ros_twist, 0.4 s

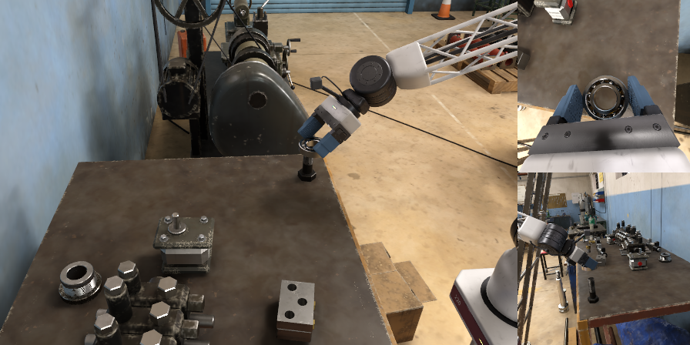R 660 -83 1215, 71 20 -67, 27 -96 0, 71. Camera 863 794 1737, -7 -82 -57, -100 8 1

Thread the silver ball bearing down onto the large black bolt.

twist: {linear: {x: -0.008, y: -0.143, z: -0.005}, angular: {x: 0.01, y: 0.00, z: -0.17}}
gripper: {position: 0.050}
